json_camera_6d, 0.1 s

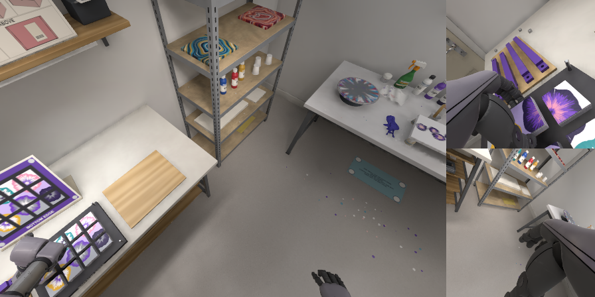R 323 483 611, 16 55 82, 3 -83 56, 96, tips 15 -12 123, 26 105 124, 5 106 125, -16 106 122, -40 102 103. L -723 500 749, 0 54 84, 66 -63 40, 50, tips 14 -14 124, 23 -79 125, 5 -79 125, -12 -43 56, -28 -40 51. Base. Camera 956, 0 -53 -85
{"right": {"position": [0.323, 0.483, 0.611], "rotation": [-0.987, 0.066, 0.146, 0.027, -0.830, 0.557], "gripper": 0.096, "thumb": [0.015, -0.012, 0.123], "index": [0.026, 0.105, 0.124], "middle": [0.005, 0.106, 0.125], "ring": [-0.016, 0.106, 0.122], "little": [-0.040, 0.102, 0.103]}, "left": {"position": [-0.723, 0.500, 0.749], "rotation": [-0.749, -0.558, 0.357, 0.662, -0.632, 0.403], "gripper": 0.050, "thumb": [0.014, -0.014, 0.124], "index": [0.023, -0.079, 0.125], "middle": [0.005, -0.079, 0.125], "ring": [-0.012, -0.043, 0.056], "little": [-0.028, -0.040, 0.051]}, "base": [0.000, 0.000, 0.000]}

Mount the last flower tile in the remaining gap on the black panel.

{"right": {"position": [0.323, 0.483, 0.611], "rotation": [-0.987, 0.066, 0.145, 0.027, -0.830, 0.557], "gripper": 0.096, "thumb": [0.015, -0.012, 0.123], "index": [0.026, 0.105, 0.124], "middle": [0.005, 0.106, 0.125], "ring": [-0.016, 0.106, 0.122], "little": [-0.040, 0.102, 0.103]}, "left": {"position": [-0.722, 0.501, 0.751], "rotation": [-0.749, -0.558, 0.357, 0.663, -0.631, 0.402], "gripper": 0.035, "thumb": [0.016, -0.031, 0.122], "index": [0.022, -0.070, 0.124], "middle": [0.005, -0.070, 0.124], "ring": [-0.012, -0.043, 0.056], "little": [-0.027, -0.039, 0.051]}, "base": [0.000, 0.000, 0.000]}
